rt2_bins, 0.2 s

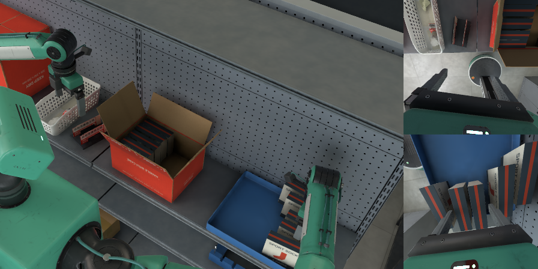R 578 -541 116, 1 0 -100, 100 0 1, 85. L 445 232 275, 0 0 -100, -20 -98 -1, 110. Base. Camera -235 -583 1182, 63 32 -71, 53 -84 9

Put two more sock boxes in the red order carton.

0 128 128 114 128 128 128 59 128 128 128 128 128 128 0 128 128 128
